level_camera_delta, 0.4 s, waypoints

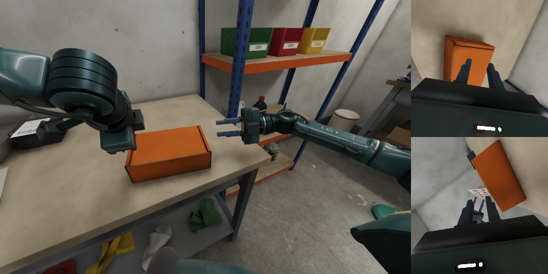R 47 258 394, -99 10 -2, 10 94 -33, 28. L -190 219 294, -23 79 57, -23 -61 76, 36. Base. Camera 1214, 0 60 80, 100 0 0

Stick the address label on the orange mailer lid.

R500500500 L362484528517486513500 B500500500
